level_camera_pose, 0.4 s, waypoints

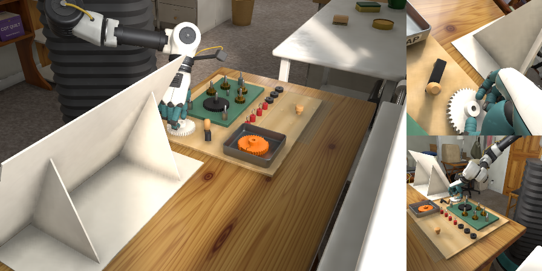R -58 530 843, 0 100 1, -27 1 -96, 18, tips 17 24 106, 17 70 108, 6 43 74, -10 40 66, -21 39 59. Base. Camera 550, 0 56 83, 100 -1 0
R486633461500600501473501404018t500500500i500500500m500500500r500500500l500500500 B500500500

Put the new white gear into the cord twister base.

R486635461500600500473500404016t500502500i500498500
